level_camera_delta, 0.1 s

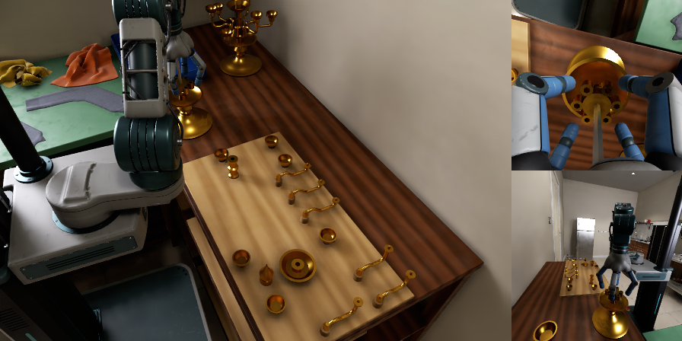R -238 678 1041, 0 100 1, 12 -1 99, 89, tips 0 -53 158, 54 0 157, 0 54 157, -54 0 158. Base. Camera 853, -1 72 69, 100 1 0

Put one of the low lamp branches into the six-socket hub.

R502484498500500500501t500500500i500500500m500500500r500500500 B500500500
